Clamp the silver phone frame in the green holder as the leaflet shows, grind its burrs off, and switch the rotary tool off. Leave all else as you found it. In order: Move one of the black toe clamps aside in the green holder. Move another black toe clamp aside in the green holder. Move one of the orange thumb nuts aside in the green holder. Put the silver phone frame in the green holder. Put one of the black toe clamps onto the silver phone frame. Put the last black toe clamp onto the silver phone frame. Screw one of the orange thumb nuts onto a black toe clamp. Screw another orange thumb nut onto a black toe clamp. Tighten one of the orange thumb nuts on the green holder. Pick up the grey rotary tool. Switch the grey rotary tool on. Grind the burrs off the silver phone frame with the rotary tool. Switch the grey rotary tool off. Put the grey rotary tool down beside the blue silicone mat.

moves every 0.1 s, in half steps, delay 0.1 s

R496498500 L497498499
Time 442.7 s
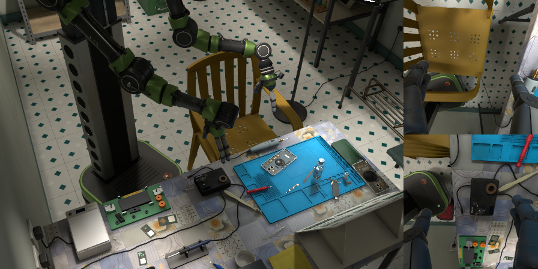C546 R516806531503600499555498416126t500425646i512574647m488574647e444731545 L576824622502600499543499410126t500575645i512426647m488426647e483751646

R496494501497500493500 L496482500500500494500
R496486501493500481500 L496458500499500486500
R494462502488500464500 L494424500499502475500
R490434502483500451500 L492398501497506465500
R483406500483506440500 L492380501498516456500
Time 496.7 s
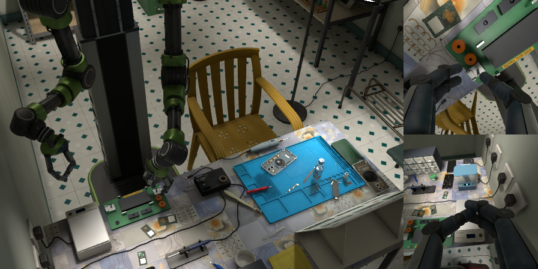C546 R388783471535558426410500457000t500500638i512499643m488499643e381763585 L463828499500600500408500538028t500523645i512478646m488478647e475757578

Rt500494503i500504502m500504502 L501478497473602487500
Rt500491504i500506503m500506503 L502482495461602483500
Ri500505502m500505502 L503490492460602481500
L506498489467604481500
Rt500504498i500496498m500496498 L506504489479608480500
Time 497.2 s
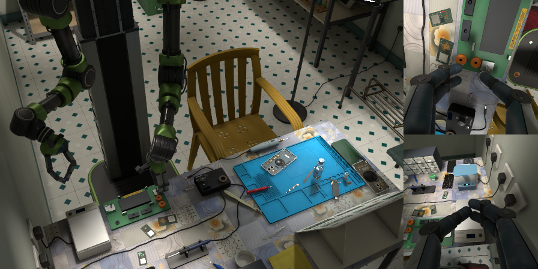C546 R388783471535558426410500457000t500492643i512505647m488505647e381763585 L463825496503597477457522587028t500523645i512478646m488478647e473758579

Rt500518490i500485492m500485492 L505510490492610480500
Rt500527482i500477486m500477486 L503514492503608481500
Rt500520487i500482489m500482489 L502514495514604482500
Rt500511494i500489494m500489494 L500514496523594482500
Rt500505498i500494498m500494498 L500512496532582483500
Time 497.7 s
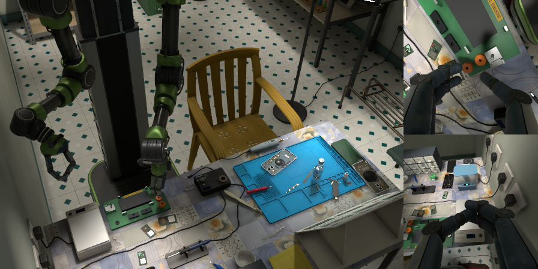C546 R388783471535558426410500457000t500500638i512499643m488499643e381763585 L464828494495597475531525592028t500523645i512478646m488478647e470757578

Rt500499501i500499500m500499500 L500512496535568484500
Rt500494503i500504502m500504502 L500510496535556484500
Rt500491504i500506503m500506503 L501512497525546488500
Ri500505502m500505502 L499512498516538492500
L500510500507526497500
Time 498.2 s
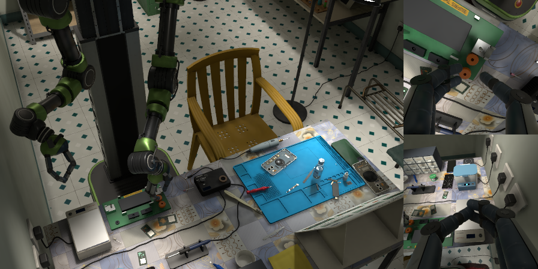C546 R388783471535558426410500457000t500495641i512504646m488504646e381763585 L464830493499600499570502572028t500523645i512478646m488478647e466750564

Rt500504498i500496498m500496498 L500504500502514499500
Rt500518490i500485492m500485492
Rt500527482i500477486m500477486 L501500502
Rt500521487i500482489m500482489
Rt500511494i500489494m500489494
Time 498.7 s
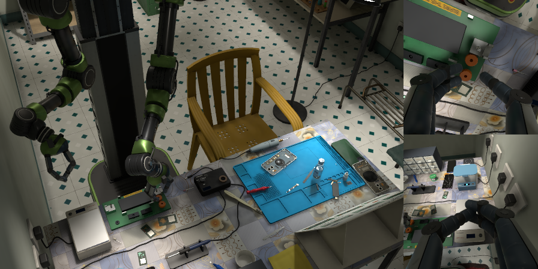C546 R388783471535558426410500457000t500500638i512499643m488499643e381763585 L464832493500600501576500565028t500523645i512478646m488478647e465748562

Rt500505498i500495498m500495498 L500502504
Rt500499501i500499500m500499500 L494512513497502499500
Rt500494503i500504502m500504502 L488526520
Rt500491504i500506503m500506503 L489534521
Ri500505502m500505502 L491536516
L495532510
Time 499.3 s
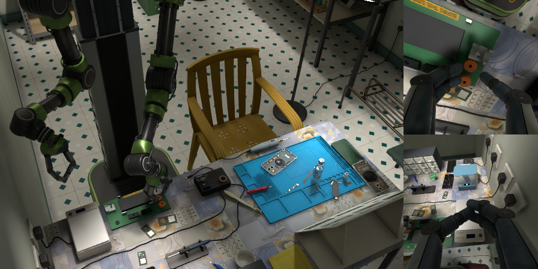C546 R388783471535558426410500457000t500495641i512504646m488504646e381763585 L463836495501600500576500565028t500523645i512478646m488478647e464749564

Rt500504498i500496498m500496498 L498526505
Rt500518490i500485492m500485492
Rt500527482i500477486m500477486 L500508504
Rt500520487i500482489m500482489
Rt500511494i500489494m500489494
